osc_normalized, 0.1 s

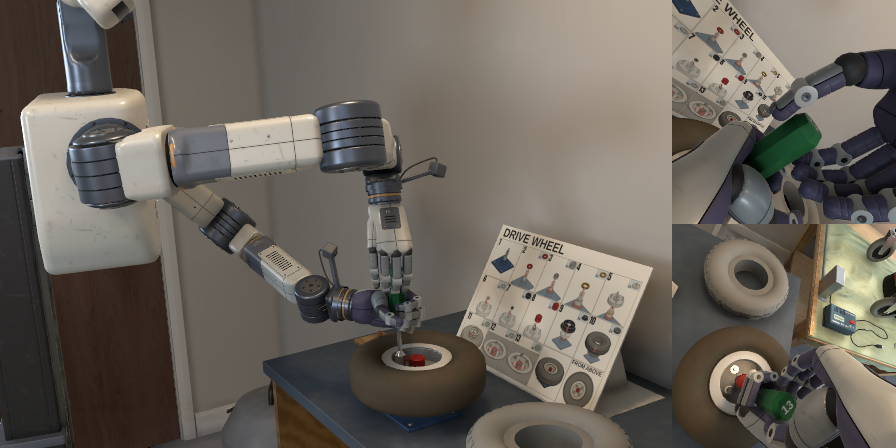R 543 -58 1107, 5 34 -94, -14 -93 -35, 40, tips 15 19 124, 22 74 126, 4 74 126, -12 74 122, -28 76 109. L 559 -114 1052, 23 -97 -3, -97 -23 5, 10, tips 8 -8 123, 19 -32 83, 6 -33 83, -9 -31 79, -18 -32 71. Base. Camera 86 -1429 1562, 24 94 -24, 96 -26 -6

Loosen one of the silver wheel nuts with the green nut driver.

[0.000, 0.000, 0.000, 0.000, 0.000, 0.057, 0.38, 0.000, 0.000, 0.000, 0.000, 0.000, 0.000, 0.000, 0.000, 0.000, 0.000, 0.000, 0.000, 0.000, 0.000, 0.000, 0.000, 0.000, 0.000, 0.000, 0.000, 0.000, 0.79, 0.000, 0.000, 0.000, 0.000, 0.000, 0.000, 0.000, 0.000, 0.000, 0.000, 0.000, 0.000, 0.000, 0.000, 0.000, 0.000, 0.000, 0.000]
